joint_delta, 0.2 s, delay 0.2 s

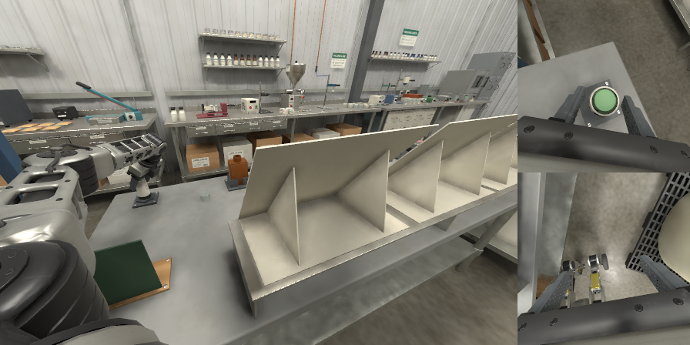R joints 135 53 -109 98 -61 104 -135, 400 -266 305, 0 0 -100, 0 -100 0, 110. L joints 86 81 -96 48 60 -80 88, 293 794 87, -25 52 -81, 90 43 0, 60. Torso joints 346. Base. Camera 112 56 447, 70 54 -47, 61 -79 0

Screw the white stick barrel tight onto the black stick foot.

L485405510329518460538500 B500500500
